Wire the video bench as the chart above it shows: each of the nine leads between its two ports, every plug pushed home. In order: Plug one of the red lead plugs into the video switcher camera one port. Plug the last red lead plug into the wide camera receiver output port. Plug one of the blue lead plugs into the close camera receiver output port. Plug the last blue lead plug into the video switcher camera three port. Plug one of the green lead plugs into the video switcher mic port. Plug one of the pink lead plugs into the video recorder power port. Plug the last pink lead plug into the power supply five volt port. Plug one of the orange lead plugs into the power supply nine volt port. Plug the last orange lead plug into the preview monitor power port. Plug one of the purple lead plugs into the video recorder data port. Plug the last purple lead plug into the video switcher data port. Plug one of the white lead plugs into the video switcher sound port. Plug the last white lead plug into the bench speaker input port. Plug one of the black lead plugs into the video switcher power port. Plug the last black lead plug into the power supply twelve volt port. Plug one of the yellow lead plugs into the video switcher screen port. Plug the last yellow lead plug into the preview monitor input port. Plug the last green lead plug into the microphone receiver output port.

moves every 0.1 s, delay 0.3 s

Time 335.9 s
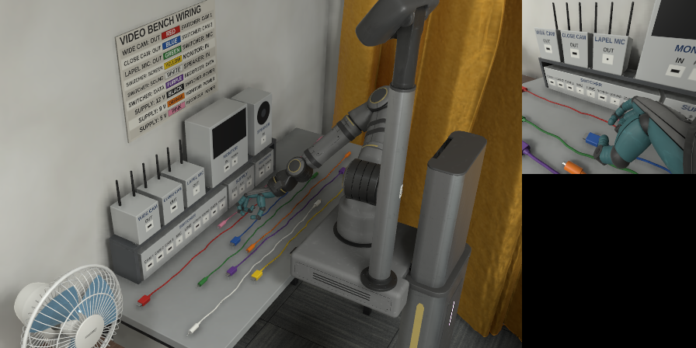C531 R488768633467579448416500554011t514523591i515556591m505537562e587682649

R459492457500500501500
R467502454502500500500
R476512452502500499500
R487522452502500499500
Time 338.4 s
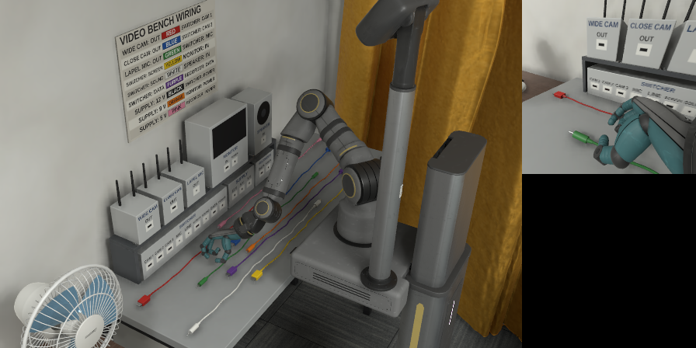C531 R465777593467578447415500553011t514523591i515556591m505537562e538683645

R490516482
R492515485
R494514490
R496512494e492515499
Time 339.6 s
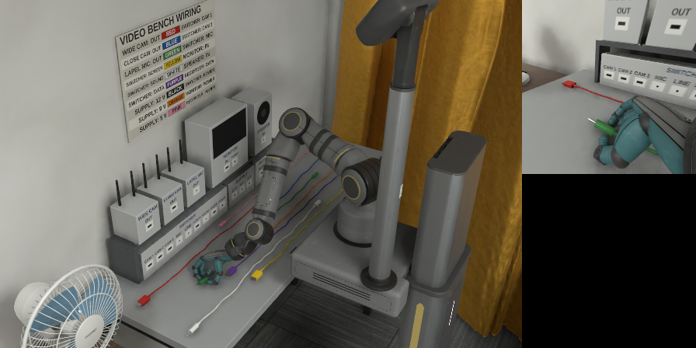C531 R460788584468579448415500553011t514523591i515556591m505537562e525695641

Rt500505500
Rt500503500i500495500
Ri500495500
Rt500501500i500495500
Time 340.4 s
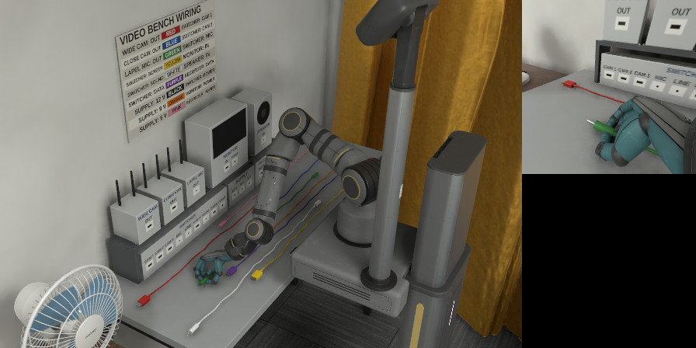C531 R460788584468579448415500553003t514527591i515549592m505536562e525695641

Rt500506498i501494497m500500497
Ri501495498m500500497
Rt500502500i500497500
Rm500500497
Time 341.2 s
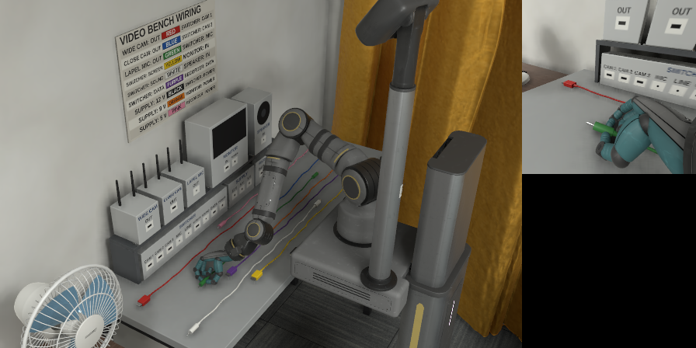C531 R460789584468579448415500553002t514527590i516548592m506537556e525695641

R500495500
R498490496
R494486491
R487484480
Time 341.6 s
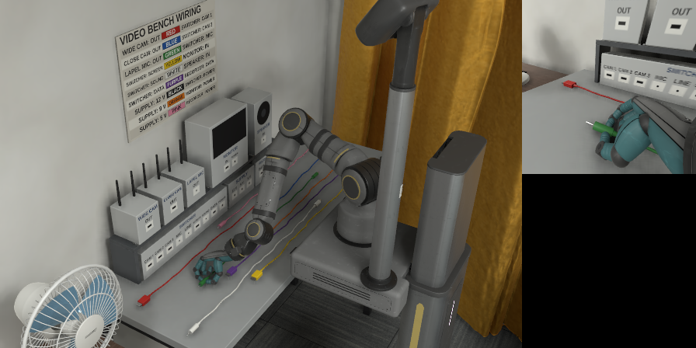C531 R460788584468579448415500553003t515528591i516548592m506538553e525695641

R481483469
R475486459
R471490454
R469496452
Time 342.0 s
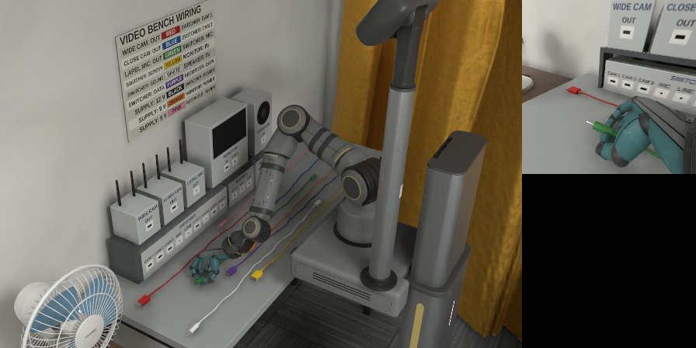C531 R457784579468579448415500553003t515528591i516548592m506538553e524692639

R469501451t501505498i500494497e473515463
R471507454t501506497
R473512458t501507497i501493496
R479515468t501508496i501492495
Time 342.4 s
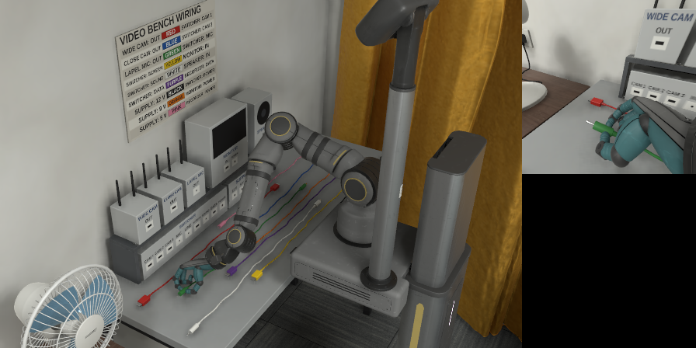C531 R446781563468579448415500553002t515528591i516548592m506538553e515691627

R485516479t501509496i502491495
R492513490
R497508496t501508496m500500499
R500504499t501505498i500495497
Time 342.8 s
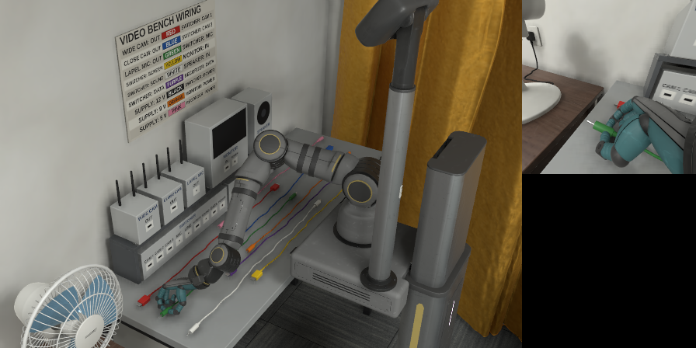C531 R437785549468579448415500553002t515528590i515547592m506538553e507699615

Rt501504498i500496498
hold
Rm500500501
hold
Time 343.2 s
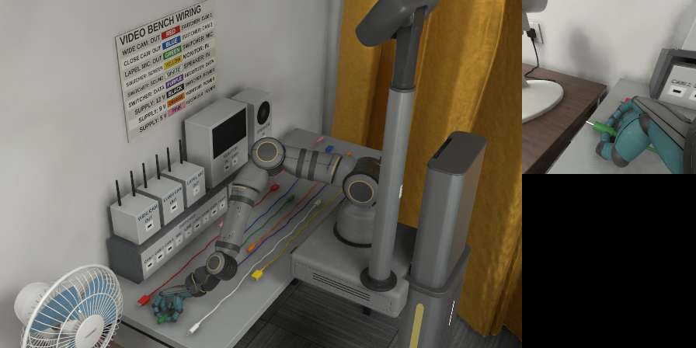C531 R436788547468579448415500553002t515528590i515547592m506538552e505702611

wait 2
Rt501504499
R500499501t500502499i500498499
Rt500499500i500501500
R500497501t500499500
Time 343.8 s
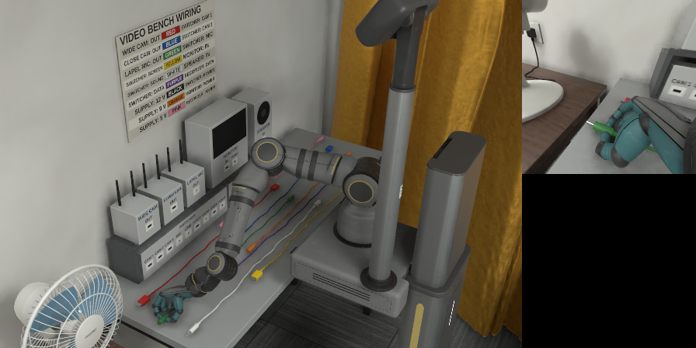C531 R436789547468579448415500553003t515528590i516548592m506538553e505703611

R500494501
R501489501
R501483501t500497500i500503500
R504477499t500493500i499509499m500499503
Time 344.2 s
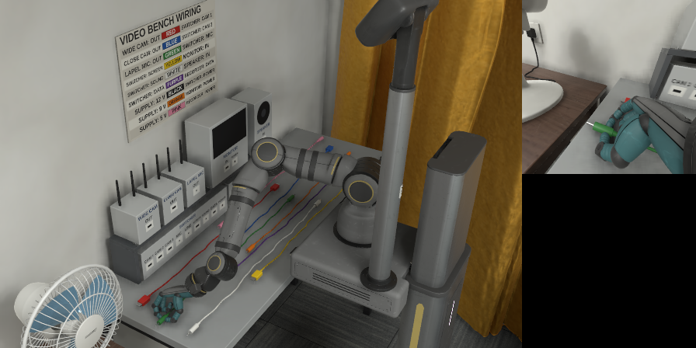C531 R436788547468579448415500553005t515526590i516549592m506538553e505702611

R507474496i499508499m500499506
R511476494t500499500i499504500m500499506e505483504
R514479492t500502500m500500505
R514485492m500500503
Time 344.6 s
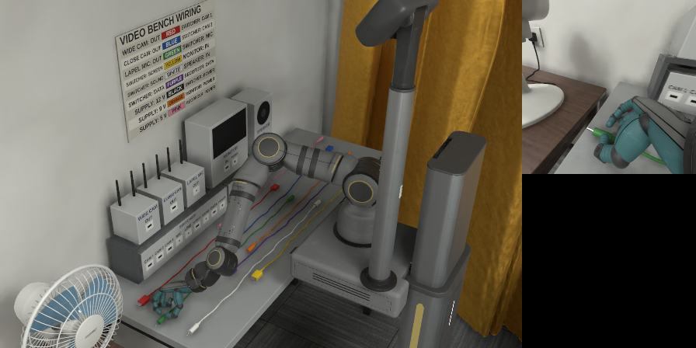C531 R436783547468579448415500553009t515523590i515553592m506537554e506698612

R512490493m500500502
R507495496
hold
hold
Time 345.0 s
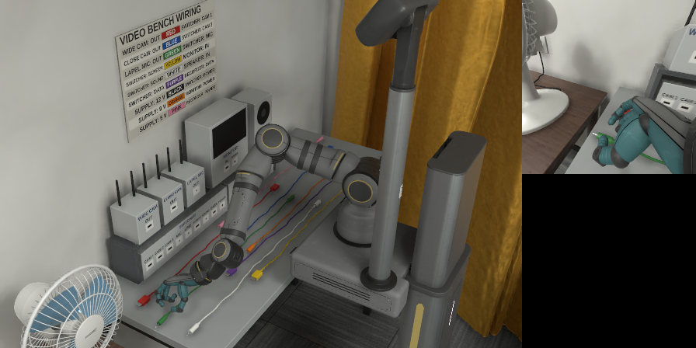C531 R441776544467579448415500553012t515522591i514557592m506536561e507693612

hold
Ri500500501
Rt500496506i499505507
Rt500486513i498517513
Rt500475513i499527511
Rt499474507i500524504
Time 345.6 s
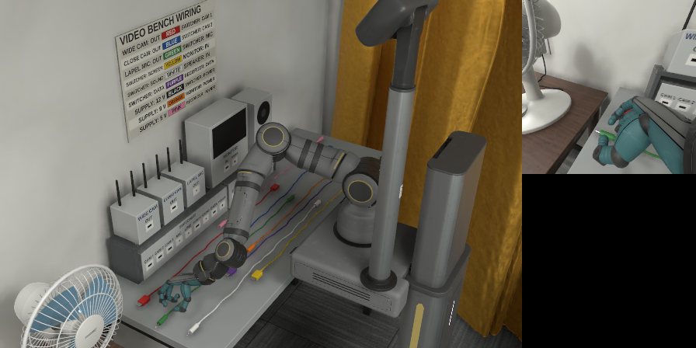C531 R442775543468579448415500553012t515522590i514557592m506536562e507692612

Rt498481500i501514498
hold
hold
hold
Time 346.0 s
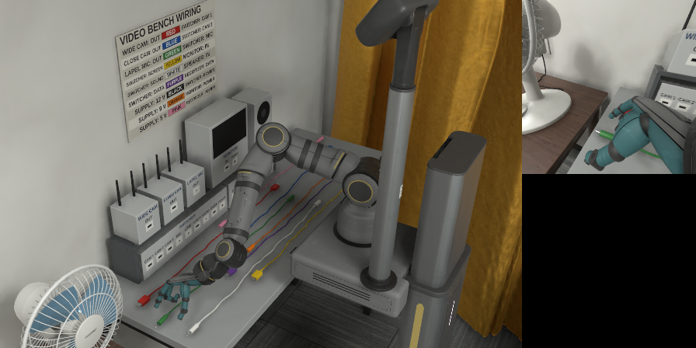C531 R442775543468579448415500553049t514499605i513584605m506536562e507692612

hold
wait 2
R499496505t500503501i499500500
R496492510499500501500t500507501i500497500
R491486518497500502500t500509501i500495500
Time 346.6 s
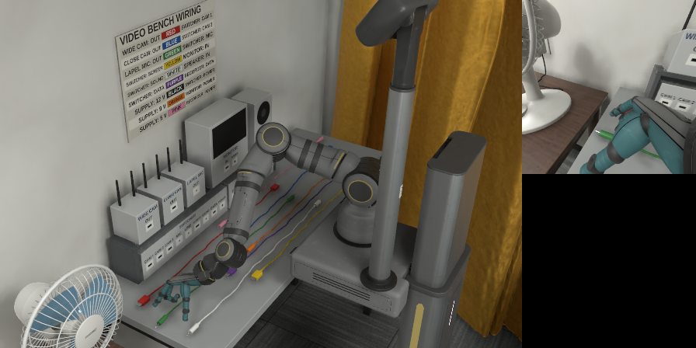C531 R442775543468579448415500553059t513490603i513586605m506536562e507692612

R486480525495500503500t500509500i500493500
R482475533495500503500t500511500i500490500
R480473539495500503500t500512500i500487500
R481479544t500513500i500488500e517490525
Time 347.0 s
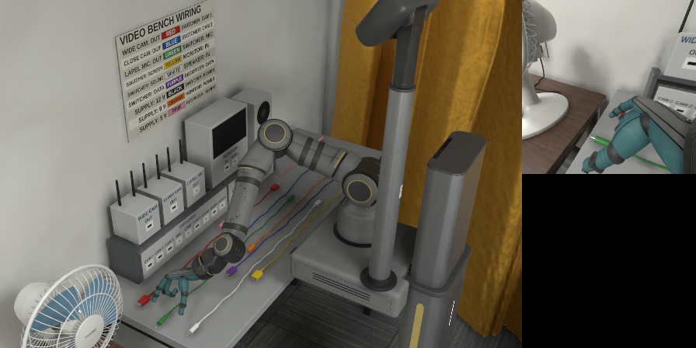C531 R440772547466578447415500553048t513498604i513581605m506536562e509691614

R483489545t500512500i500488500
R485505544t500501500i500498500
R487517540t500504499i500495499m500500499
R491524533t500501500i500497500m500500501
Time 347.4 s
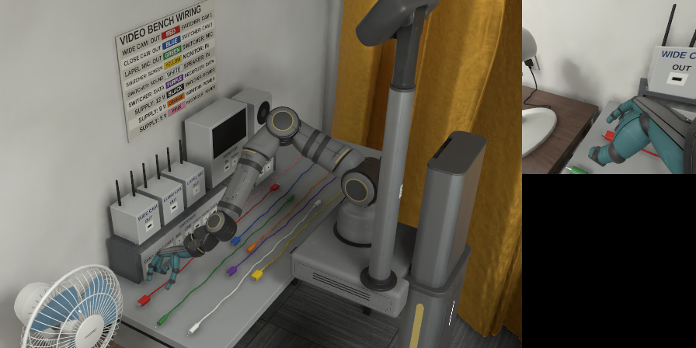C531 R433764560464574443415500553027t513512604i513567605m506536562e514686622

R494524524t500503500
R497519515t500501500i500499500
R498513507t500506499i500494499m500500499
R499507502t499500500i500499500m500501500
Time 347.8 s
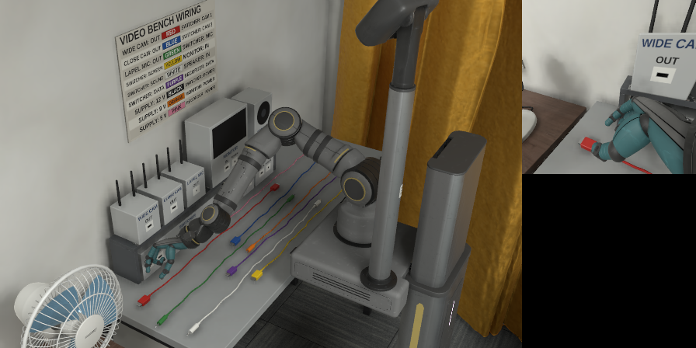C531 R429769573464574443415500553020t513516604i513561605m506536562e517689629

Rt500504500i500496500m500500499
Rt500500501i500502501m500500501
Ri500502500
R501499501t500499500
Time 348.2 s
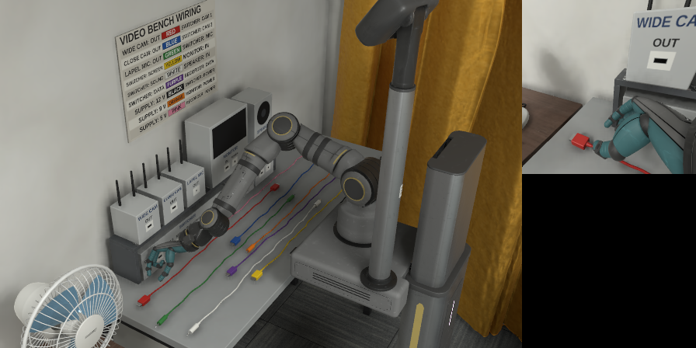C531 R428774576464574443415500553016t513518604i513558605m506537562e516694631

hold
R499501499
R497504495
R494509490
R493513486
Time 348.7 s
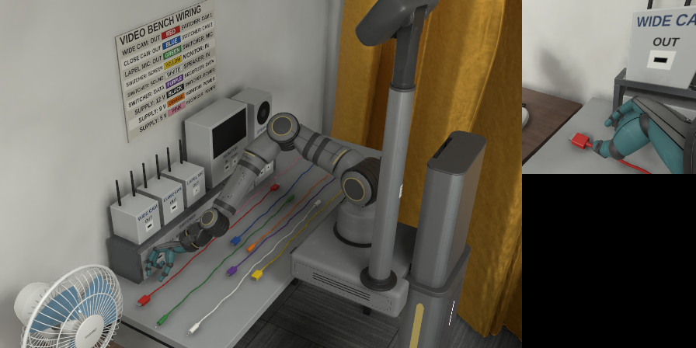C531 R428774576464574443415500553017t513519604i513560605m506536563e516694631

R491516484
R491517483
R492515486
R494513489
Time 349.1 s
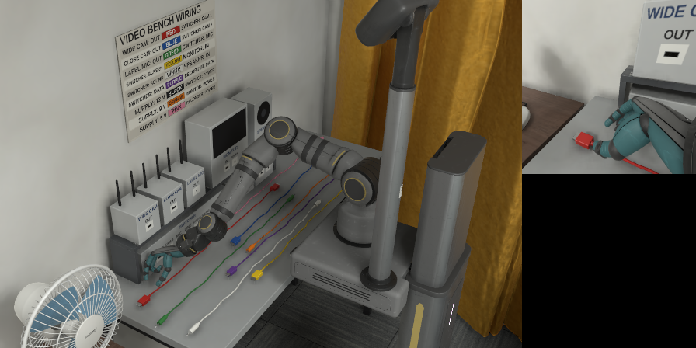C531 R426777573464574443415500553017t513519604i513560605m506536563e514697629

R496512494500501500500
R498510496
R499508498
R500505499
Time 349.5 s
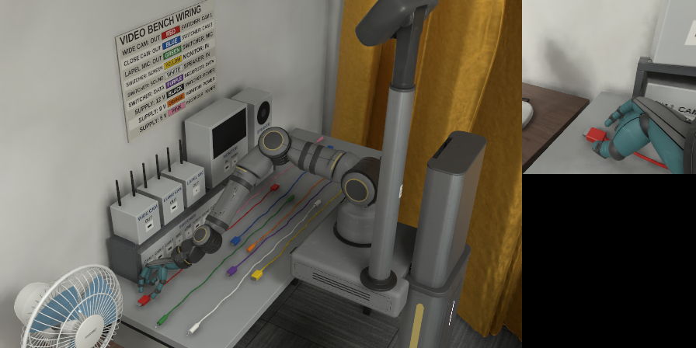C531 R423782567464574443415500553017t513519604i513560605m506536563e510702624

Re501507503
hold
hold
R500501500
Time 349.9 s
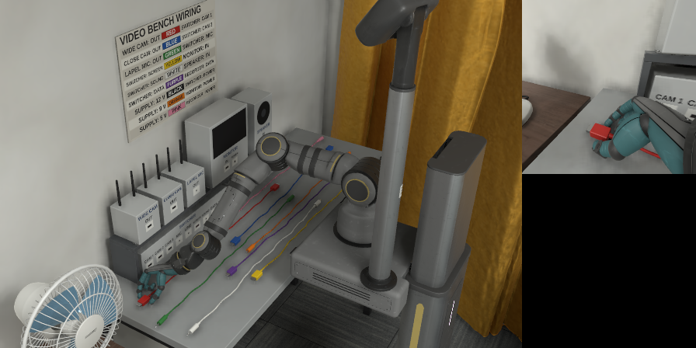C531 R423785566464574443416500554017t513519604i513560605m506536563e509705622

hold
Rt498502500i499499500
Rt499504500i499497500
Ri500496500
Rt499504500i500496500
R501502500499500500500t499504500i500495500
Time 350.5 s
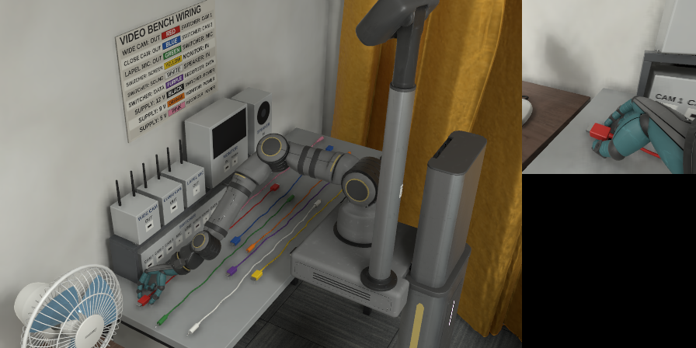C531 R423786566464574443416500554017t514519604i513560605m506536563e509706623

Rt499504500i500495500
Rt499504500i500495500
Rt499504500i500494500
Rt499501500i500498500
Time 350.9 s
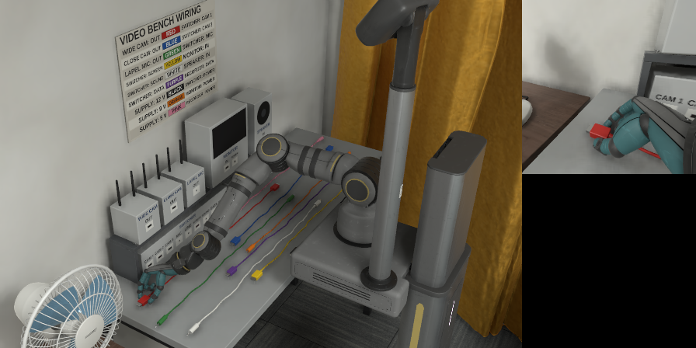C531 R423785566463574443416500554011t514523604i513557605m506536563e509706623

Rt500505499i501493498m500500499
Rt500510497i501489496m500500497
Rt500512496i501487495
R501501500t500515495i502485495m500500497
R501499500t501522491i503479491m500500497
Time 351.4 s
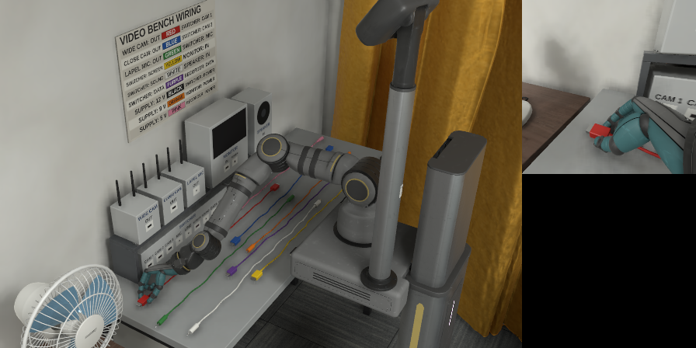C531 R422785566463573443416500554008t514525605i513555606m506536563e509707624

R501497500t501523491i504478491
R501491500i505477490m500500497
R500484501t501516494i503483494
R501477502500501500500t501510497i502489497m500500497
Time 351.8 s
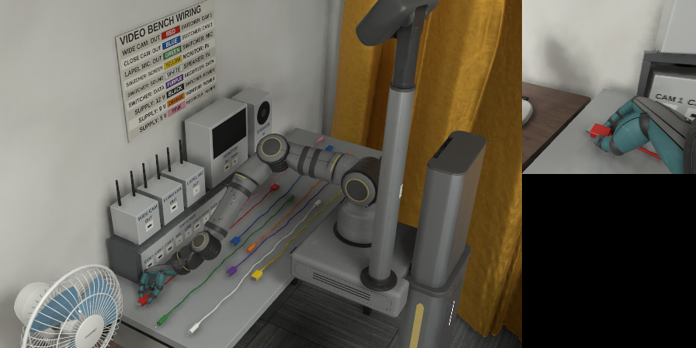C531 R423785566463573443416500554006t513526604i513553605m506537559e509707624

R501473503500503500500
R502471505500508500500m500500498
R503470507500512500500m500501498
R504471509500517499500
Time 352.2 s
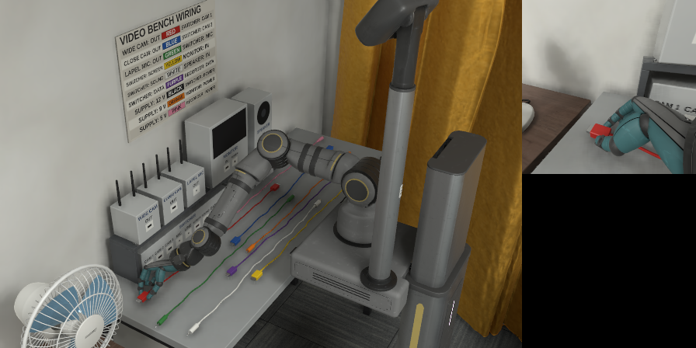C531 R423781566463573443416500554006t513526604i513553605m506537556e510703624

R505473511500520499500t501513496i502486496
R506475512501522499500t501515495i502484495
R506476512501523499500t502518494i503482493
R507477511501523499500t502520493i504480492
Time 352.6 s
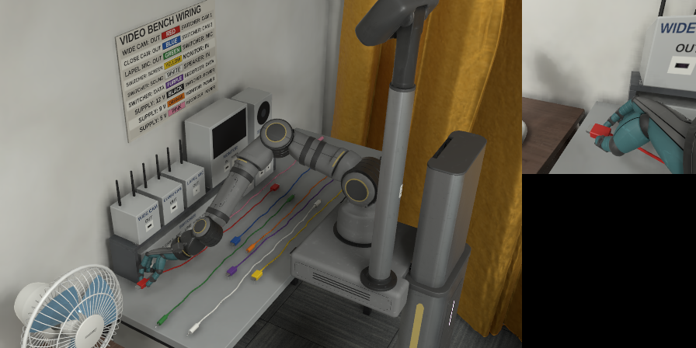C531 R423771568456573448424501565007t513526604i513554605m506538553e511694623

R509480509500524499500t502522491i504478490e499492490
R511483508500524499500t502523490i503477490
R513485507500524499500
R513486506501523499500t504523491
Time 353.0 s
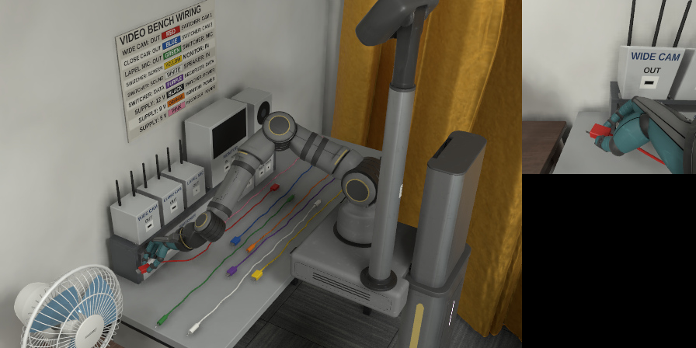C531 R425763573445574462444501583006t513526604i514553605m506538553e512687619

R514487506501524499500
R514487506501524499500
R514487505500524499500t506524490
R513488506500523499500
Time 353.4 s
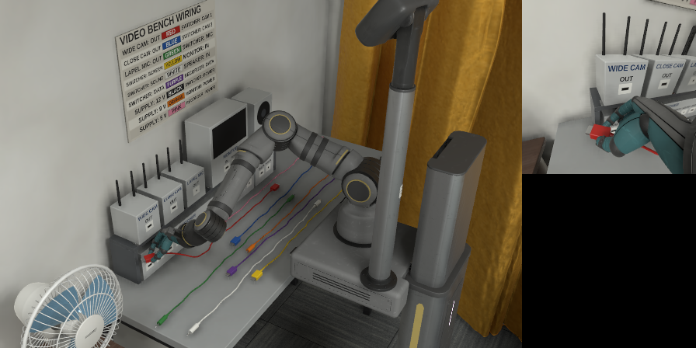C531 R429757576437575479469501595006t511526604i514553605m506538553e511685615

R512488507500524499500
R511488507501524499500
R511489507501524500500
R510489508501523500500
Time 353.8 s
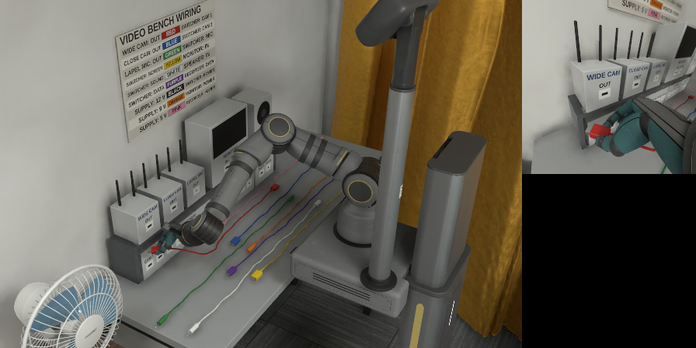C531 R433753578435576497497501600006t513526604i514552605m506538553e509685610

R509490509500523499500t502517494i502484494
R506491510500522499500t501511497i500490497e496503484
R503492510500520499500e497501482
R496495512501515500500t501511497e499499483
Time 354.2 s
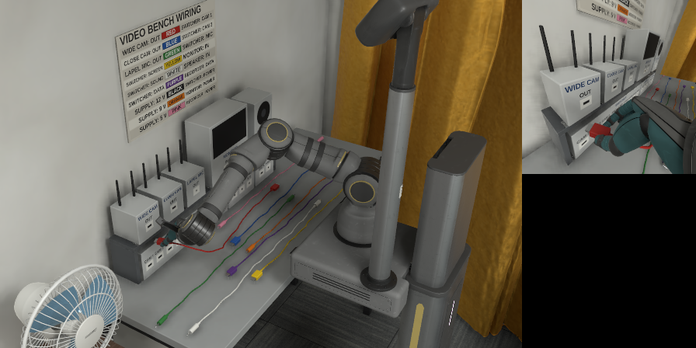C531 R437749581437576517526501597006t514526604i514553605m506538553e508686605

R491497513500511500500
R487499513
R486500512
R489501509
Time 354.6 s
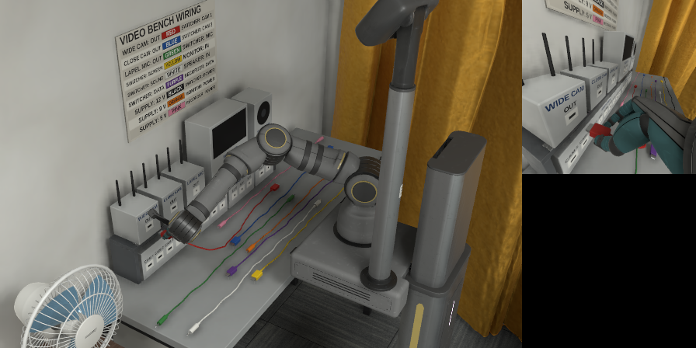C531 R439746585444576531549500587007t514526604i513553605m506538553e506687599

R493500505
hold
hold
hold
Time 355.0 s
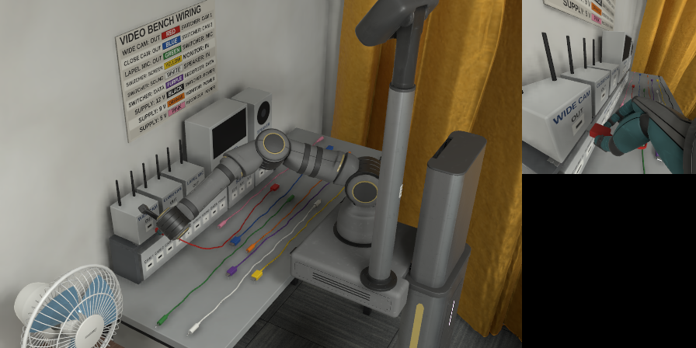C531 R434746589445577534553500585007t514526604i513553605m506538553e506689597

hold
R499499502502499501500
R497499502503498501500
R496500503503497501500
R496500503502498500500
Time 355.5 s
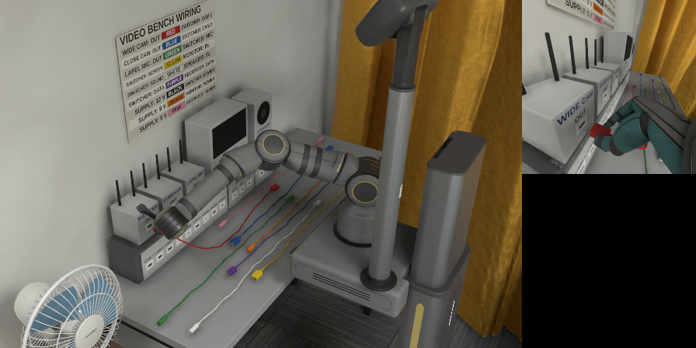C531 R433746590445576534553500585007t514526604i513553605m506538553e505689597

R496500504
R496499503501499500500
R496499503
R497499503t500511497
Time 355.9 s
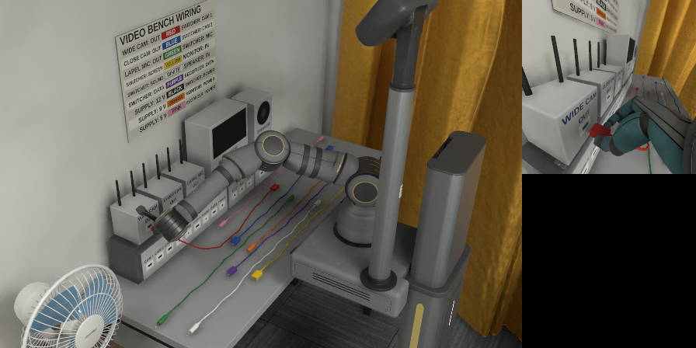C531 R432746590444575535551498586007t514526604i513553605m506538553e505690596

R498499503
hold
R499500502t501513496i502487496
Rt502516495i503484495
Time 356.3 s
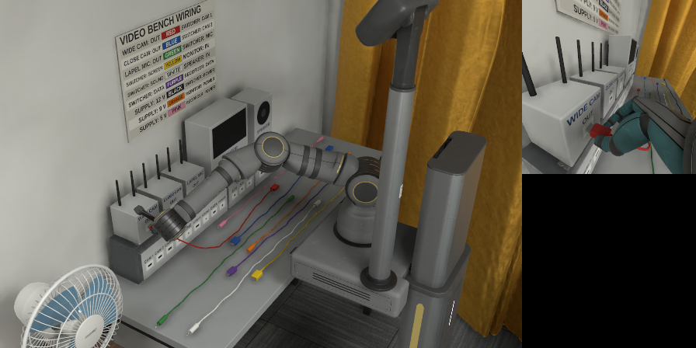C531 R430746591444575535550497587007t514526604i513553605m506538553e505690596

Rt502518493i503482493
Rt503520493i503480492
Rt504523491i505476490
R498500503i505477490
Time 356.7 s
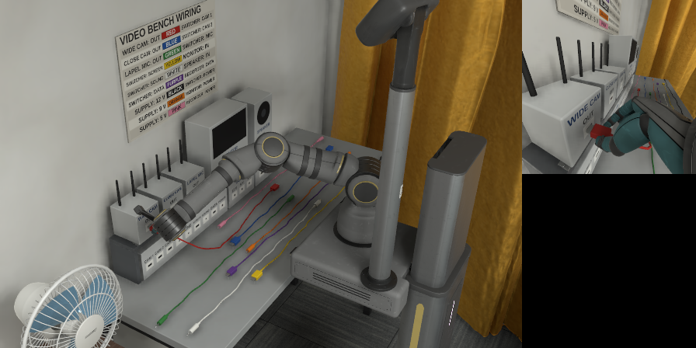C531 R430746591443575535550497587007t512526604i513553606m506538553e505690596

hold
hold
hold
R497499503499502500500t505526488i505474487
